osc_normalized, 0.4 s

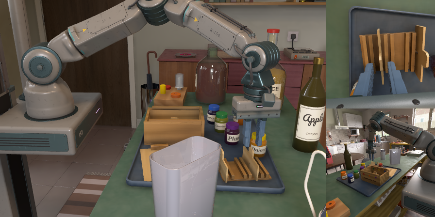R 667 -164 99, 0 0 -100, -99 -14 -1, 22. Camera 478 -916 466, -6 94 -35, 100 6 -1

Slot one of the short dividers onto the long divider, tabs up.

[-0.003, 0.005, -0.052, 0.000, 0.004, -0.004, 0.60]
